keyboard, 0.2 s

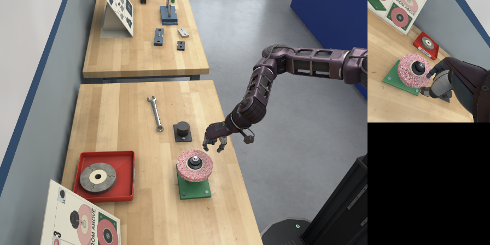R 137 782 661, 0 100 0, -100 0 7, 15, tips 13 20 105, 13 59 105, 5 37 62, -8 34 55, -18 33 50. Base. Camera 940, 4 71 71, 100 -5 0

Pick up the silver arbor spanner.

> d1 r1 x1 B 10 -10 -0.5
